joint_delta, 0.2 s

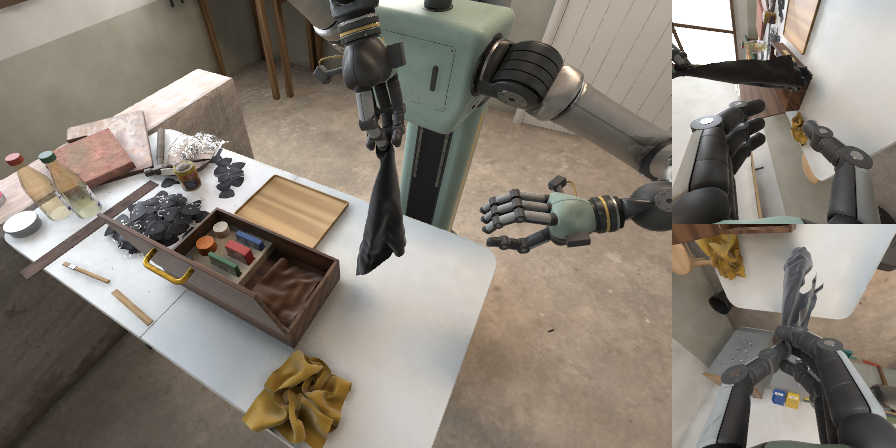R joints 131 7 -87 88 -70 33 -9, 470 149 388, 15 41 -90, -95 -20 -25, 0, tips 0 -4 144, 23 0 145, 0 12 149, -23 0 145. L joints 142 122 -114 125 -69 40 58, 396 348 236, 47 -80 -37, -18 32 -93, 44, tips 0 31 145, 23 -30 146, 0 -30 147, -23 -29 147. Torso joints 585. Base. Camera 885 418 729, -49 -46 -74, -64 77 -4

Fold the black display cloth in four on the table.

R500500500500500500500501t500508496i500500500m500489495r500501500 L500500500500500500500501t500501500i500501500m500501500r500500500
